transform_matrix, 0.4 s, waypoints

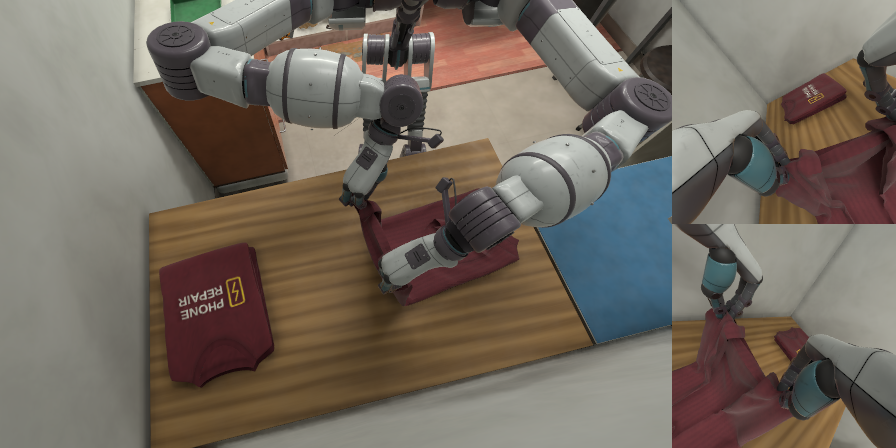R 624 -141 1056, 0 0 -100, 72 -69 0, 0, tips 17 52 151, 27 68 154, 5 69 154. L 814 -68 1057, 0 0 -100, -45 89 0, 0, tips 18 -52 151, 28 -69 154, 6 -67 154. Base. Camera 1017 -164 1801, -40 -6 -92, -3 100 -5
right matrix: 0.693 0.721 -0.003 0.624 0.721 -0.693 -0.001 -0.141 -0.003 -0.001 -1.000 1.056; gripper: 0.000; thumb: 0.017 0.052 0.151; index: 0.027 0.068 0.154; middle: 0.005 0.069 0.154
left matrix: -0.891 -0.454 -0.002 0.814 -0.454 0.891 0.002 -0.068 0.001 0.003 -1.000 1.057; gripper: 0.000; thumb: 0.018 -0.052 0.151; index: 0.028 -0.069 0.154; middle: 0.006 -0.067 0.154
base: 0.000 0.000 0.000

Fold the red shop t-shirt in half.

right matrix: 0.692 0.721 -0.005 0.623 0.721 -0.692 0.000 -0.136 -0.004 -0.004 -1.000 1.059; thumb: 0.026 0.083 0.136; index: 0.029 0.045 0.144; middle: 0.006 0.058 0.149
left matrix: -0.891 -0.454 -0.006 0.813 -0.454 0.891 0.003 -0.061 0.004 0.006 -1.000 1.059; thumb: 0.025 -0.083 0.136; index: 0.029 -0.045 0.143; middle: 0.006 -0.057 0.149
